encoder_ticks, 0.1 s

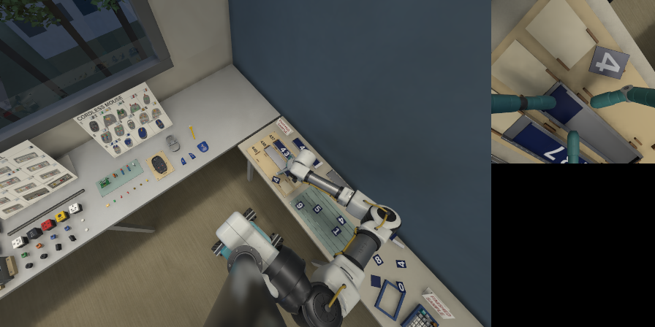R joints 74 14 -108 103 67 -62 -1, 463 129 20, 2 18 -98, -11 98 18, 47, tips 0 -30 172, 26 15 173, -26 15 172. Torso joints 454. Base. Camera 21 34 1145, 26 25 -93, 69 -72 0
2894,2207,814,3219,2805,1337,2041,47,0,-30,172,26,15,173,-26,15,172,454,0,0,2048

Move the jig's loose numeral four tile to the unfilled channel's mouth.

2926,2187,770,3238,2825,1356,1823,42,0,-27,168,22,13,169,-22,13,169,453,0,0,2048
